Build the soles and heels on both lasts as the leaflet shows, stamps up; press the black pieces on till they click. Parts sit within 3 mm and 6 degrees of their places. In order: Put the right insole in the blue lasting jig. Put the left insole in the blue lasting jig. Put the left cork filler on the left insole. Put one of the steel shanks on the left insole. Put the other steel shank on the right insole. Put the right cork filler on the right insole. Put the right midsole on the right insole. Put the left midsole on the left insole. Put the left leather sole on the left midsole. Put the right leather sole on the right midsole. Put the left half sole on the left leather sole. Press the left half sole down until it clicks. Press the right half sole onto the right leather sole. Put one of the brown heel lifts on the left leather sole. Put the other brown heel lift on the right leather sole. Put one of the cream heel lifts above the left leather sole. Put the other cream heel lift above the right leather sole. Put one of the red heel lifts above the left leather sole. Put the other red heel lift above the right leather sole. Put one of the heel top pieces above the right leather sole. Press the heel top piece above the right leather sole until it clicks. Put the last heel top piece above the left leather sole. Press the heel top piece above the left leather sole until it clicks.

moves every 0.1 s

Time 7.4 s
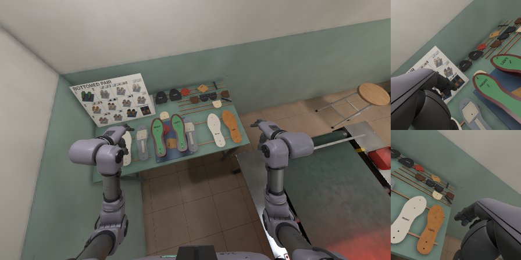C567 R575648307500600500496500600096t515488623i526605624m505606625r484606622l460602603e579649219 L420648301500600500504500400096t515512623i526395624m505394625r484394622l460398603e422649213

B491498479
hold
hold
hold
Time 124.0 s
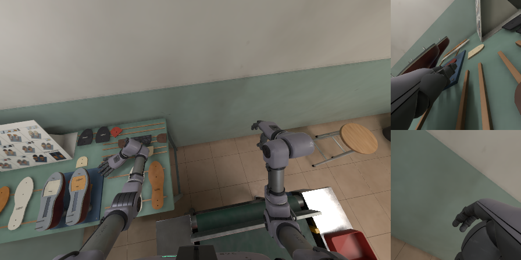C567 R575648307500600500496500600071t515504625i524589625m505589625r489540566l473538559e580649219 L375716284474595482580532551028t555396574i530357597m505350606r480358602l456378585e432646235

L502506497502488500500
L501503499501494500500
hold
hold
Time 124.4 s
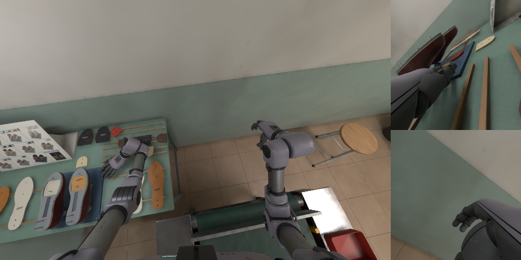C567 R575648307500600500496500600071t515504625i524589625m505589625r489540566l473538559e580649219 L376717283476595480573531561028t555396574i530357597m505350606r480358602l456378585e432644239

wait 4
L499500499
hold
hold
hold
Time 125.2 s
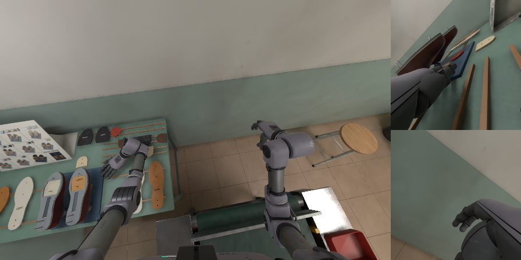C567 R575648307500600500496500600071t515504625i524589625m505589625r489540566l473538559e580649219 L376717282476595480573531561028t555396574i530357597m505350606r480358602l456378585e432644239

L492500493
L483500485
L476501479
L474501479
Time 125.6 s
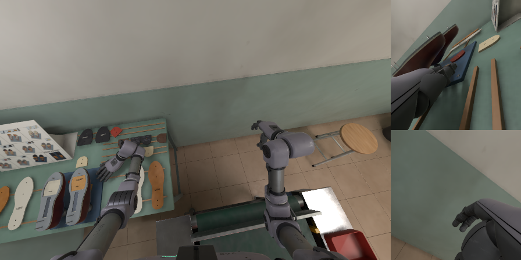C567 R575648307500600500496500600071t515504625i524589625m505589625r489540566l473538559e580649219 L370718277476595480573531561028t555396574i530357597m505350606r480358602l456378585e428646234

L474500479
L475500480
L482504484
L489508490
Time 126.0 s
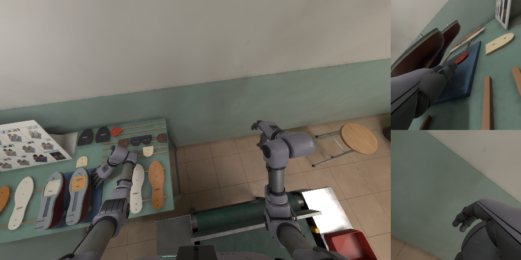C567 R575648307500600500496500600071t515504625i524589625m505589625r489540566l473538559e580649219 L360718269476595481573531561028t555396574i530357597m505350606r480358602l456378585e422646227

L497510496
L503509499m500498497
L512507500m500499498r500497496
L520505500m500504503r500497495
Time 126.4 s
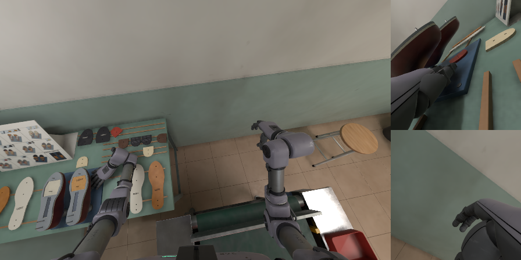C567 R575648307500600500496500600071t515504625i524589625m505589625r489540566l473538559e580649219 L360721268475595480573532561030t555396574i530357597m505346601r480357600l456378585e423646228

L525504500m500501500
L526503500m500504503r500497495
L525503500m500501500r500498495
L524504500m500504503r500498495
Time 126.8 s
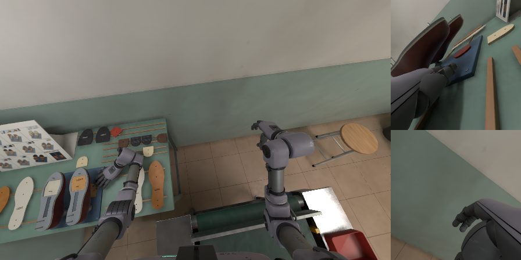C567 R575648307500600500496500600071t515504625i524589625m505589625r489540566l473538559e580649219 L369721268475595479573532560030t555396574i530357597m505345601r480355598l456378585e428648226

L522505500m500502499r500500498
L520506500m500504502r500500501
L518505499m500502500r500502504
L518504500m500503502r500501502
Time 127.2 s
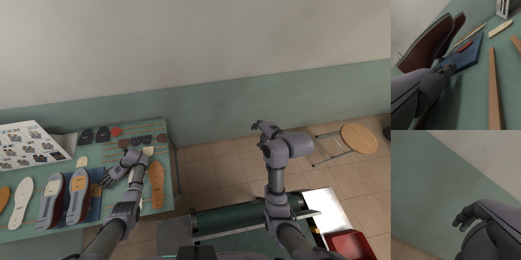C567 R575648307500600500496500600071t515504625i524589625m505589625r489540566l473538559e580649219 L377722268475595480573532560031t555396574i530356596m505344596r480355597l456378585e432649225

L519505500m500503504
L519505500m500504505r500499499
L518505500i500503504m500505506
L516504500i500501501m500504505
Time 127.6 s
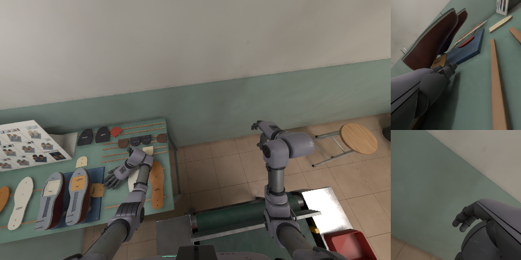C567 R575648307500600500496500600071t515504625i524589625m505589625r489540566l473538559e580649219 L384723268476595480573532561030t555396574i530357597m505345598r480355597l456378585e436650224

L517502500m500503505
L518501500
L520501500
L521500500m500501502
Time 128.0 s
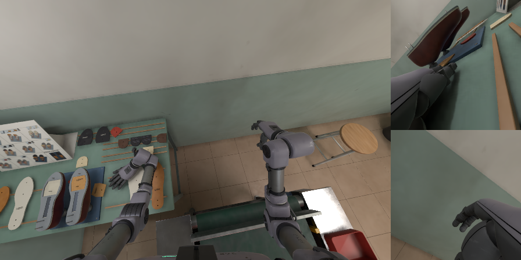C567 R575648307500600500496500600071t515504625i524589625m505589625r489540566l473538559e580649219 L390724268476595480573531561030t555396574i530357597m505346601r480355597l456378585e441650223

L518495500m500503503
L514489500501500499500
L505476500504500495500m500501501
L500464499507500491500m500498499
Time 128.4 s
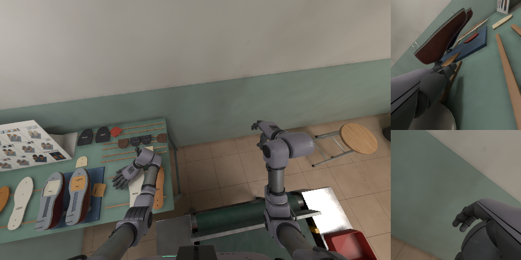C567 R575648307500600500496500600071t515504625i524589625m505589625r489540566l473538559e580649219 L397719268479596483574527561028t555396574i530357597m505349603r480355597l456378585e444652218

L497457498510500488500
L497456498511500486500m500499499
L498465499509500488500
L499476500506500492500
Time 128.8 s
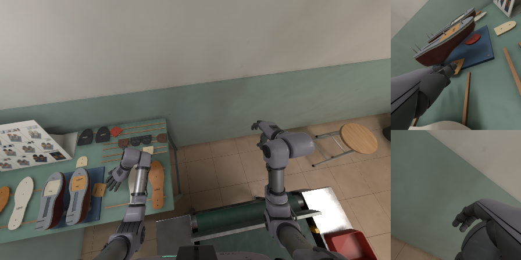C567 R575648307500600500496500600071t515504625i524589625m505589625r489540566l473538559e580649219 L397702268496600497577505564029t555396574i530357597m505347602r480355597l456378585e438652207

L500488500503500496500
L500496500
hold
L500500501500500500500
hold
L500500500
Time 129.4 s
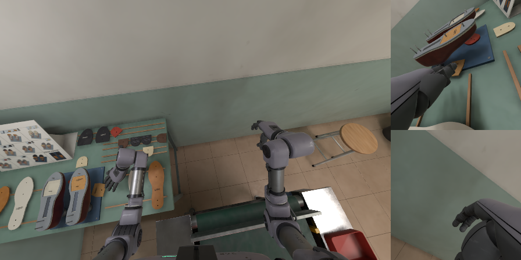C567 R575648307500600500496500600071t515504625i524589625m505589625r489540566l473538559e580649219 L397699268500600500577500564029t555396574i530357597m505346602r480355597l456378585e436652205

L496505500500502501500
L489513500499507502500
L482521500498512504500
L478525501497515505500
